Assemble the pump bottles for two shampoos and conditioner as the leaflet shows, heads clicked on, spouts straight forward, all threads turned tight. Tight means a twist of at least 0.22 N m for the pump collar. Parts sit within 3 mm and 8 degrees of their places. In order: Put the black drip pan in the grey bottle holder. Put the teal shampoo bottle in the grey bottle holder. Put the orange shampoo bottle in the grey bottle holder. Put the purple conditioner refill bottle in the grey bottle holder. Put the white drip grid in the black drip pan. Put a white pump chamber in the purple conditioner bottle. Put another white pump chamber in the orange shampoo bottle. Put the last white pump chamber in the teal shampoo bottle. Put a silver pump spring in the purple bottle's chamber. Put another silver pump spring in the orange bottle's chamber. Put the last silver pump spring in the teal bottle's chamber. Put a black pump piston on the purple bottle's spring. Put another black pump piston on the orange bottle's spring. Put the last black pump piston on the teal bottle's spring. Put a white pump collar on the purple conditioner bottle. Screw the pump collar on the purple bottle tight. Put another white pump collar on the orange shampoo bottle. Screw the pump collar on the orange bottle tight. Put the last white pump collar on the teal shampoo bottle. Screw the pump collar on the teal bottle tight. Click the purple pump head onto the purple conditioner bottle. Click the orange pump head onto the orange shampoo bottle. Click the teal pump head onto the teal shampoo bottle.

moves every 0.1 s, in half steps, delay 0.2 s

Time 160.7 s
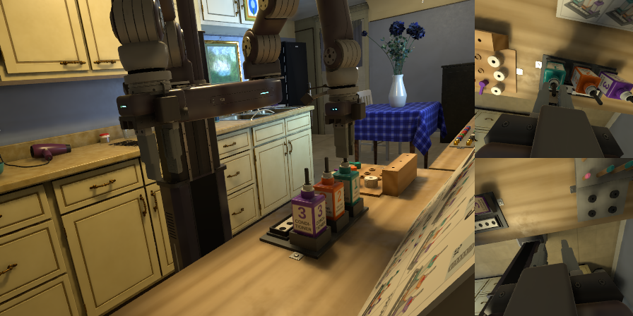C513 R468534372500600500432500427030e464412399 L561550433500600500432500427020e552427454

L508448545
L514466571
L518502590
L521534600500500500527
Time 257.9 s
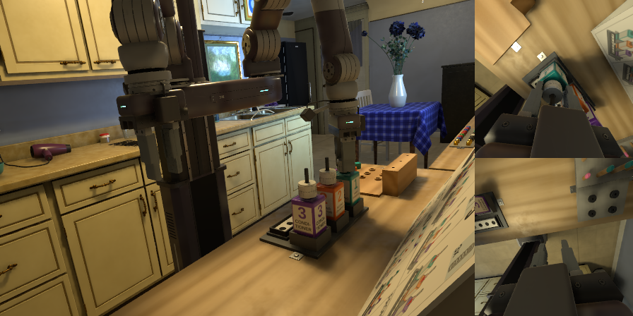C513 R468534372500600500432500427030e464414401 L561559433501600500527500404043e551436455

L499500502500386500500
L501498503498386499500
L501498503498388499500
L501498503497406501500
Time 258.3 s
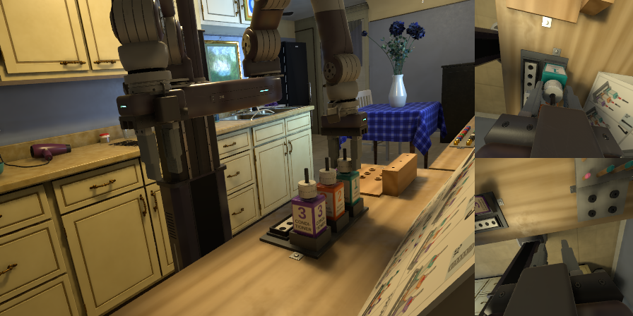C513 R468534373500600500432500427030e464414401 L561559433501600501586500449043e550436455

L499498502499430502486
L499498504500460500500
hold
hold
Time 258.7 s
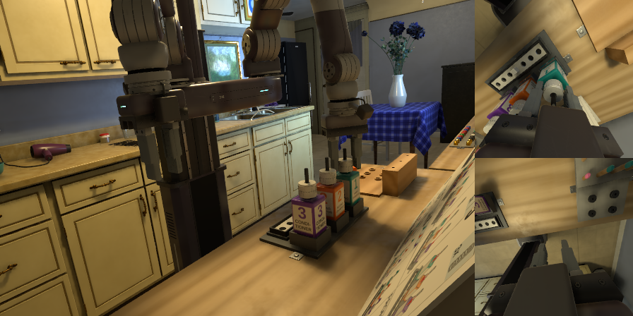C513 R468534373500600500432500427030e464414401 L561559433501600500599499511035e551436456

L501500503500506500500
L501500503500526500493
L501500503500550500504
L501500503500578500500
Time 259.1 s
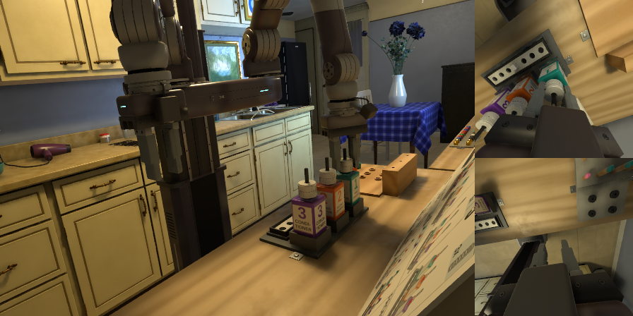C513 R468534373500600500432500427030e464414401 L561559433501600500600499503035e550436456

L501500503501598498500
L501500503501606498500
L501500503501606498500
L502500504501608498500
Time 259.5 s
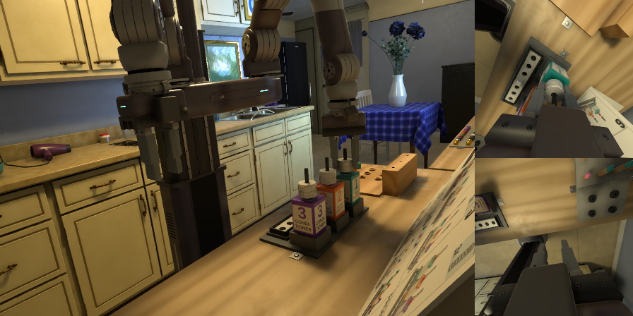C513 R468534372500600500432500427030e464414401 L561559433501600500586499449035e551436455

L503500502501608498500
L503500502501608498500
L503500502501608498500
L503500499501608498500
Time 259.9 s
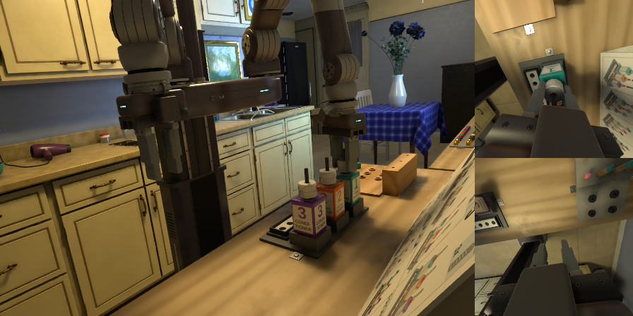C513 R468534373500600500432500427030e464414401 L561559433500600500523500403035e551436455

L503500499499608497500
L502500501499608497500
L503500499499608497500
L503500499501608498500
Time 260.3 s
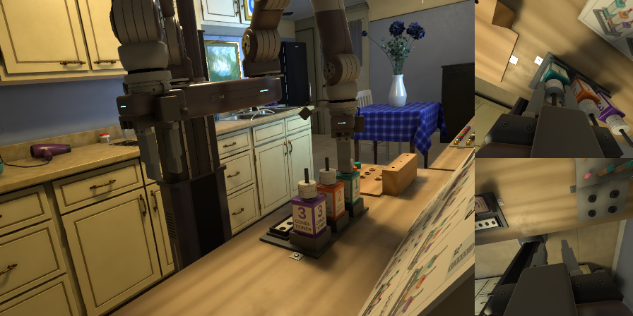C513 R468534373500600500432500427030e464414401 L561559434500600500437501423035e551436455

L503500499501608498500
L503502499498608499500
L503502499498608499500
L503502499499608497500
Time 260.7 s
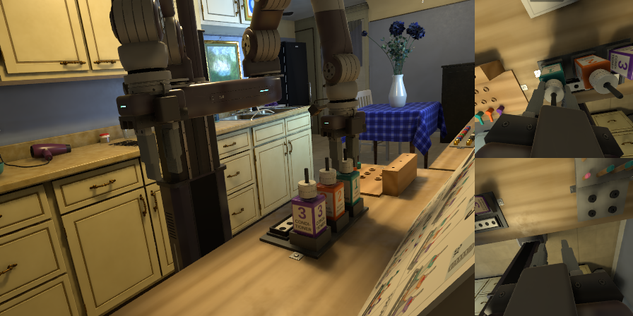C513 R468534373500600500432500427030e464414401 L561559434500600501402500482035e551436455

L503500499499606497500
L503500499499590497500
L503500499498568499500
L503500499498546499500
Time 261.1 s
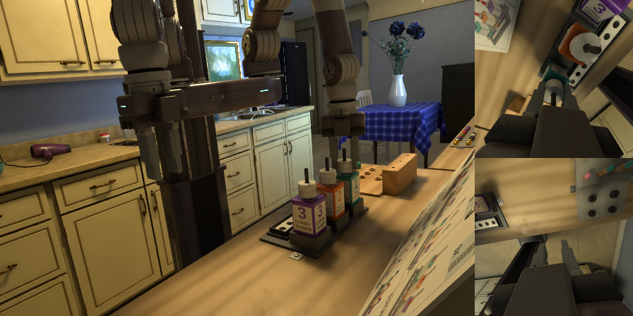C513 R468534373500600500432500427030e464414401 L561559434500600501422499562035e551436454

L502500501497530498500
L502500501497522498500
L503500499497522498500
L501500498499522497500
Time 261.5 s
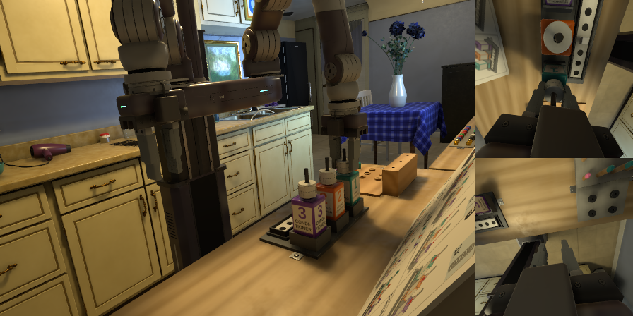C513 R468534373500600500432500427030e464414401 L561559434500600501441499581035e551436454

L501500498499522497500
L502500501497522498500
L502500501497520498500
L502500501497520498500
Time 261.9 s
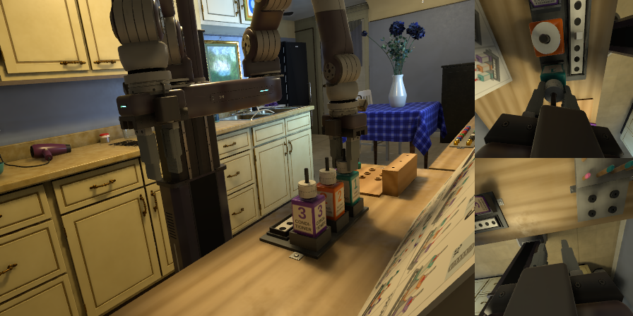C513 R468534372500600500432500427030e464414401 L561559434500600501456499590035e551436454

L502500501498522499500
L503500499498522499500
L501500498498522499500
L500500500497522498500
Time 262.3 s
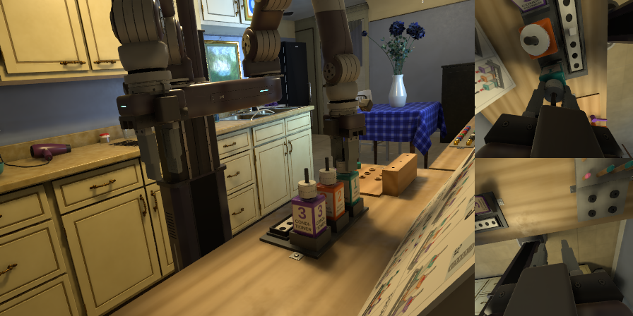C513 R468534373500600500432500427030e464414401 L561560434500600501469499595035e551436454

L500500500497522498500
L500500500498518499500
L500500500498514499500
L499498502500496500500
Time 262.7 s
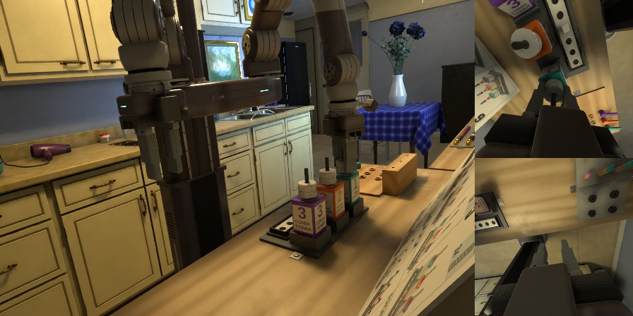C513 R468534373500600500432500427030e464414401 L561560434500600501483499598035e551436454

hold
hold
hold
hold
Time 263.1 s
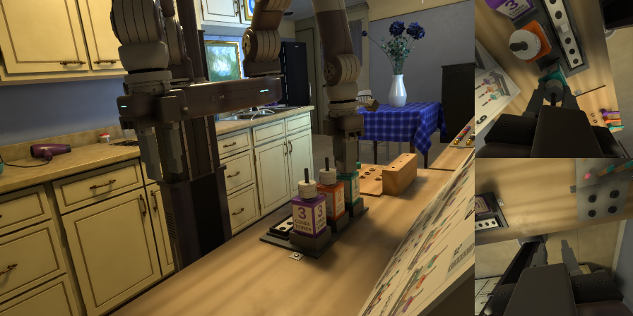C513 R468534372500600500432500427030e464414401 L561560433501600502482498598035e551436454

L499498504499498502510
L501498503499498502509
hold
hold
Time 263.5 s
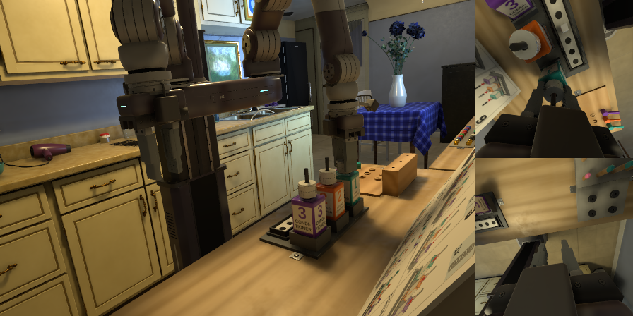C513 R468534373500600500432500427030e464414401 L561559433500600501482499598045e551436454

L499488504
L499470504
L500446507500498500500
L502424511500492500500
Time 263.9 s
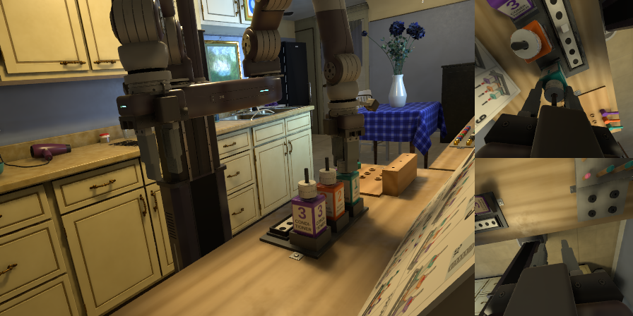C513 R468534372500600500432500427030e464414401 L561558434500600501481499598044e551433455

L506428523500484500500
L511456537500474500500
L515482545500466500500
L517498546502462501500
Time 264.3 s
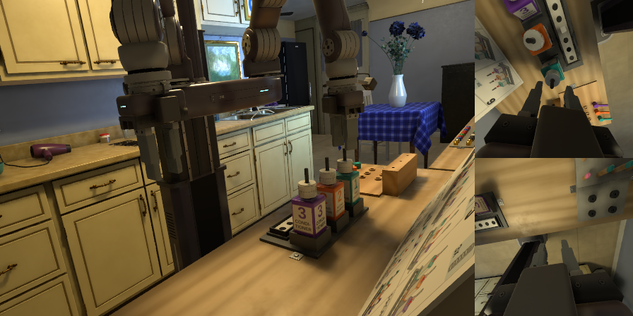C513 R468534373500600500432500427030e464414401 L562544437500600500473500596044e549422463

L517504546502462501500
L516510547500464500500
L516514547500464500500
L515516549500462500500
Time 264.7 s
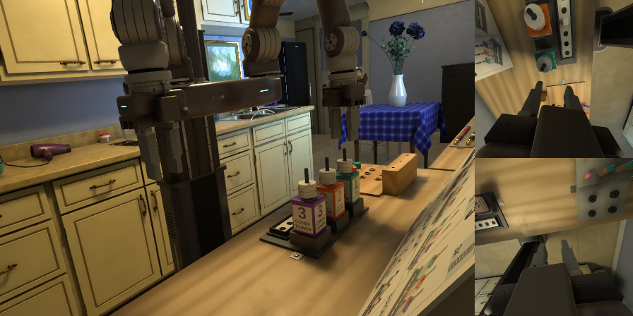C513 R468534372500600500432500427030e464414401 L566544447500600500445499583044e553421468

L514518546500464500500
L515520545500464500500
L517520546500464500491
L516522547500464500500
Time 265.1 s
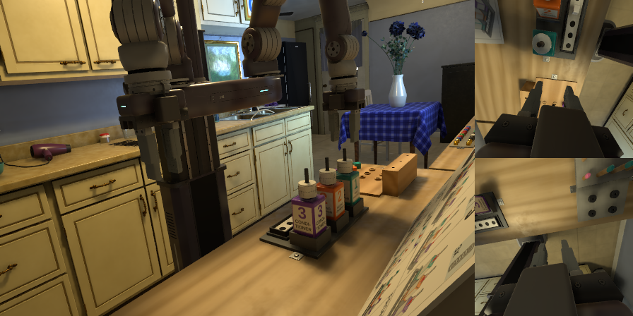C513 R468534373500600500432500427030e464414401 L569548457499600500424499565044e558423471

L514522546500462500500
L514522546501464498500
L514524546501464498500
L514526546500464500500
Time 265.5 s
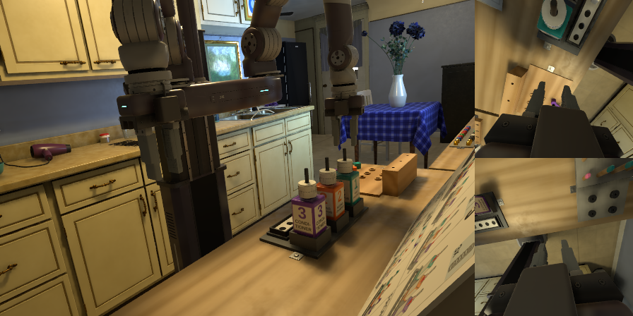C513 R468534373500600500432500427030e464414401 L573553466499600500409499542035e565427474

L513526548500464500500
L513526548498464499500
L513528548498464499500
L513528548498464499500
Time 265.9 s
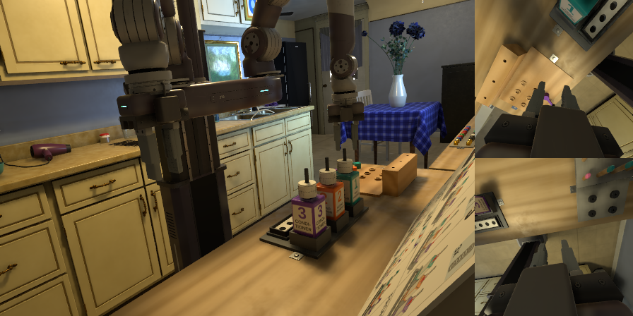C513 R468534373500600500432500427030e464414401 L576559475499600500401499516035e568432482

L514528546500464500500
L514528546500464500500
L514530546500462500500
L515532545501464498500
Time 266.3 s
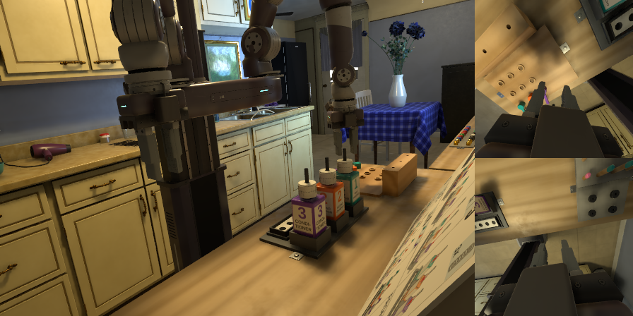C513 R468534373500600500432500427030e464414401 L579565485499600499401499488035e569439491

L514534546501464498500
L514538544501466498500
L510538534501472498500
L507538522500482500500
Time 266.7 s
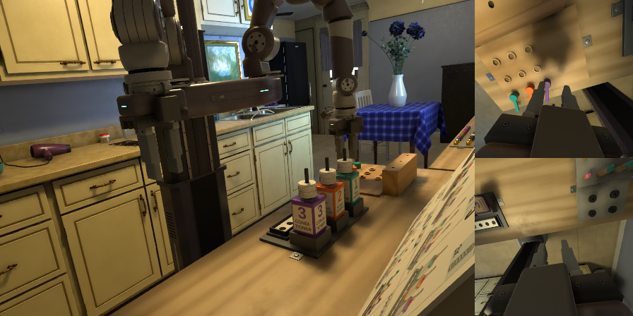C513 R468534373500600500432500427030e464414401 L583573494499600499408499462035e573446498

L502528511500492500500
L498512506
hold
hold
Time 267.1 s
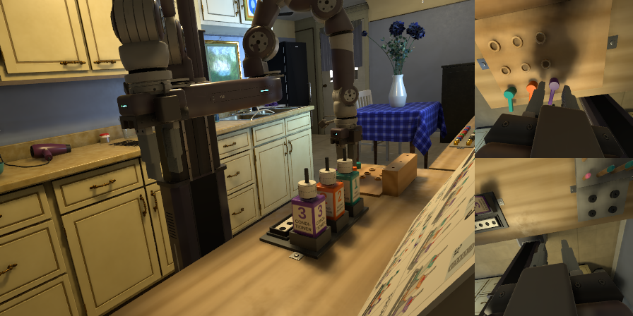C513 R468534373500600500432500427030e464414401 L583579497499600499411499454035e574452500

hold
hold
L500500500
hold
hold
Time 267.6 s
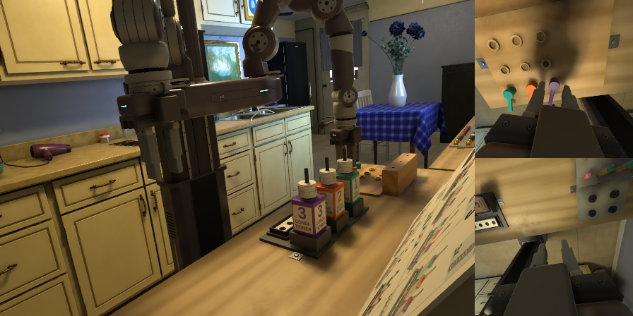C513 R468534373500600500432500427030e464414401 L583579497499600499411499454035e574452500

hold
Re499504509 L498512499499500497500
L497528498
L497532501501500498500
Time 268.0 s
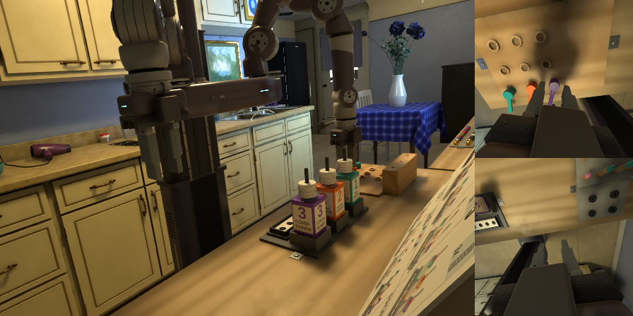C513 R468534373500600500432500427030e464414402 L583582497500600499411500454035e573454500

L500528500
L500518500
L499504502
hold
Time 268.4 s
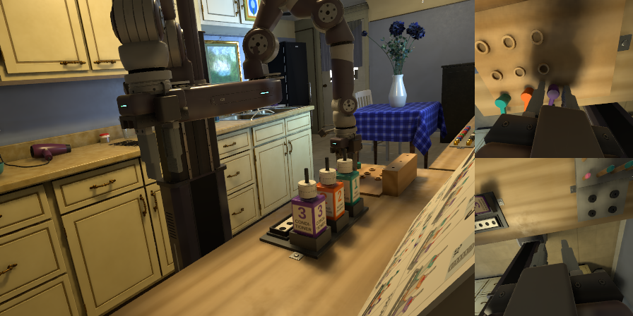C513 R468534373500600500432500427030e464414402 L583587497501600500411501454035e574459499

L499498502500500500480
hold
hold
hold
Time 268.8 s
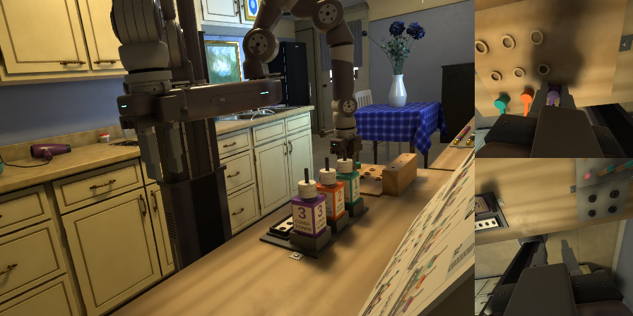C513 R468534373500600500432500427030e464414402 L583586497501600500411501454022e574459499

hold
L499498502500500500492
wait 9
L501500503
hold
L497492501
L493476495
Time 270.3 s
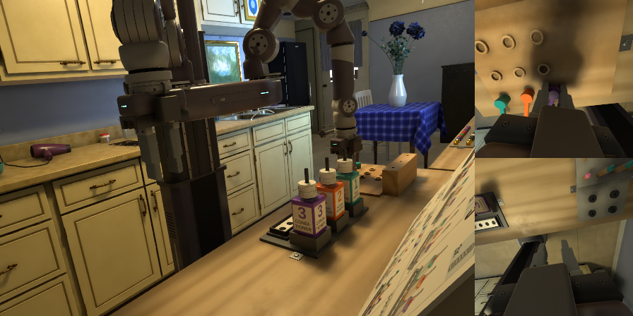C513 R468534373500600500432500427030e464414402 L584586497501600500411501454022e575459499

L486458481500498500500
Re499500502 L473448455500496500500e473450462
Re498500503 L461446434500494500500e462448447
L455446420499492502500
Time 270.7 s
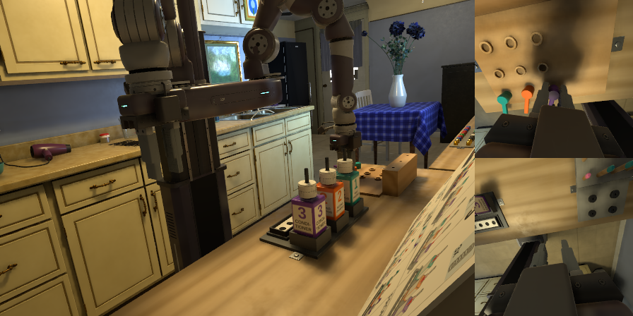C513 R468534373500600500432500427030e464414402 L582580494501600500412501453022e572452495

L453448416498492503500
L451450413498492503500
L451452413499492502500
L452454415499490502500
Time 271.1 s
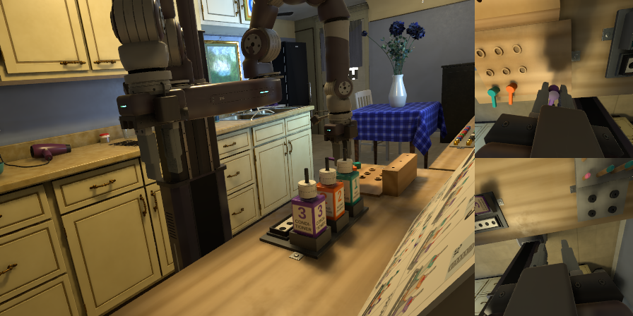C513 R468534373500600500432500427030e464414403 L573569477502600501415502448022e564440479

L450456414498490503500
L450456414498492503500
Re501500498 L450456414498492503500e440466468
Re502500497 L450456414499490502500e431474491
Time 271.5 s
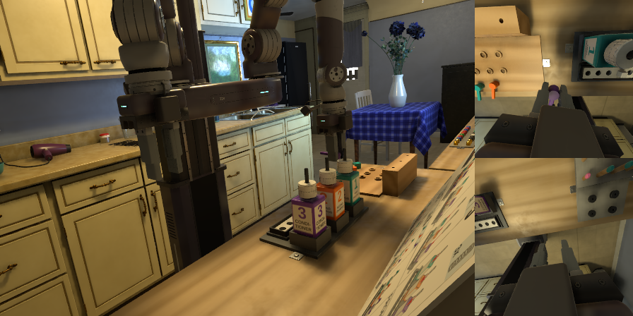C513 R468534373500600500432500427030e464414403 L563559459502600501418502442022e556431463

L445444404500488500500
L444436398502488497500
L449448406501490498500
L450460411499490502500
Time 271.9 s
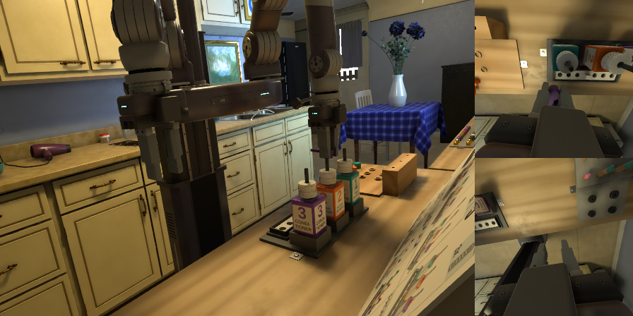C513 R468534373500600500432500427030e464414402 L553550440501600500422501437022e542425460

L451460413499490502500
L451462413499492502500
L450464414499492502500
L451470417499490502500
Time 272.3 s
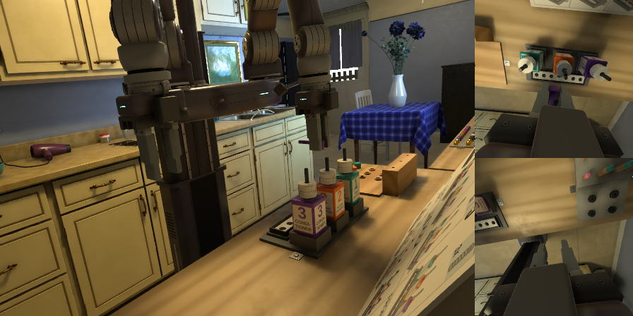C513 R468534372500600500432500427030e464414402 L542541421502600500427501431022e534424456

L457482429499492502500
L471504451499494502500
L487516476
L496510492
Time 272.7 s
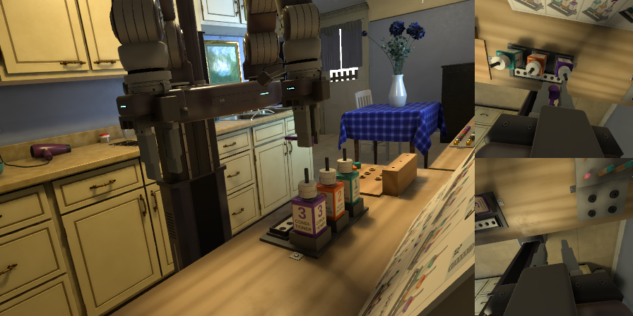C513 R468534372500600500432500427030e464414402 L532537403501600501432502427022e528429451

L499502502
hold
hold
hold
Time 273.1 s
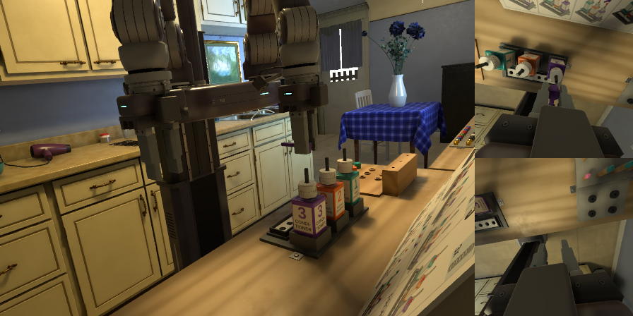C513 R468534373500600500432500427030e464414402 L532539402501600500432501426022e528430450

hold
L499502502
L500506500
L498508499
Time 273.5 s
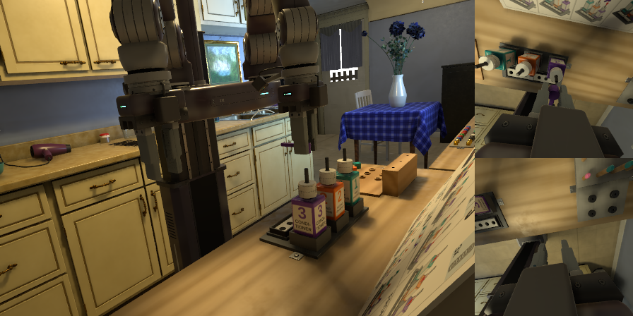C513 R468534372500600500432500427030e464414402 L532539402501600501432501426022e528431449

L498508499
L498508499
L500508500
L500510500
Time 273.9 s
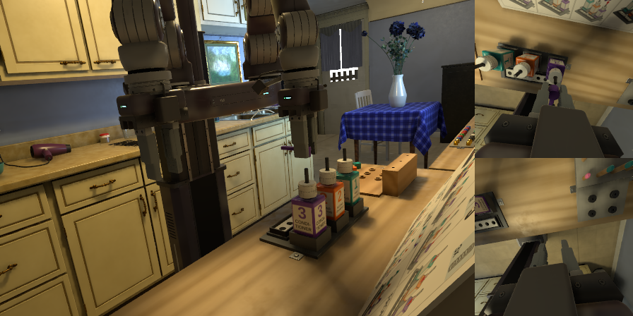C513 R468534373500600500432500427030e464414402 L532541401501600501432501426022e528432448

L498510499
L497508501
L499508502
L501510503
